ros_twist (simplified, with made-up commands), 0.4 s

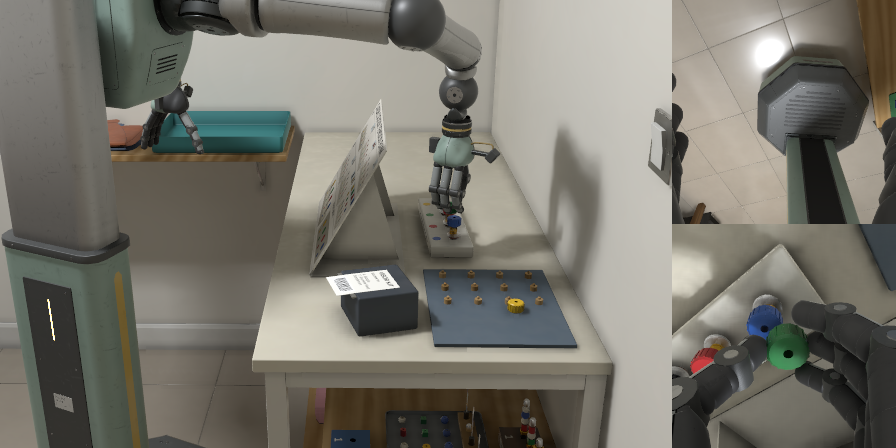R 402 -574 116, 0 0 -100, -99 13 0, 24, tips 0 -19 145, 23 14 145, 0 22 147, -23 14 145. L 454 170 137, 0 0 -100, 0 -100 0, 126, tips 0 76 145, 23 -74 147, 0 -74 147, -23 -74 147. Base. Camera -1171 -1075 721, 83 41 -37, 44 -90 -1

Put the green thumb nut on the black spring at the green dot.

right_twist: {linear: {x: 0.048, y: 0.020, z: 0.002}, angular: {x: 0.01, y: 0.00, z: 0.71}}
right_gripper: {position: 0.009}
right_thumb: {thumb_x: 0.000, thumb_y: -0.004, thumb_z: 0.002}
right_index: {index_x: 0.000, index_y: 0.000, index_z: 0.000}
right_middle: {middle_x: 0.000, middle_y: 0.000, middle_z: 0.000}
right_ring: {ring_x: 0.000, ring_y: 0.000, ring_z: 0.000}
left_twist: {linear: {x: 0.000, y: 0.000, z: 0.000}, angular: {x: 0.00, y: 0.00, z: 0.00}}
left_gripper: {position: 0.126}
left_thumb: {thumb_x: 0.000, thumb_y: 0.000, thumb_z: 0.000}
left_index: {index_x: 0.000, index_y: 0.000, index_z: 0.000}
left_middle: {middle_x: 0.000, middle_y: 0.000, middle_z: 0.000}
left_ring: {ring_x: 0.000, ring_y: 0.000, ring_z: 0.000}
cmd_vel: {linear: {x: 0.000, y: 0.000}, angular: {z: 0.000}}
